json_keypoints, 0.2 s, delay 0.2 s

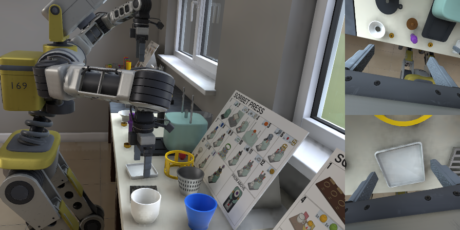R 300 -145 28, 0 0 -100, 15 -99 0, 110. L 325 251 327, 0 -1 -100, 0 -100 1, 110. Base. Camera 170 -1063 497, 22 93 -30, 97 -21 8
{"right": {"points": [300.1, -145.6, 148.5, 290.5, -81.2, 28.6, 309.5, -209.8, 28.4]}, "left": {"points": [325.1, 251.5, 447.0, 325.3, 185.8, 327.4, 324.9, 315.8, 326.6]}, "base": [0.0, 0.0, 0.000]}

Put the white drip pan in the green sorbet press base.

{"right": {"points": [300.4, -145.6, 137.0, 290.8, -81.0, 17.1, 309.9, -209.6, 16.8]}, "base": [-0.2, 0.0, 0.000]}
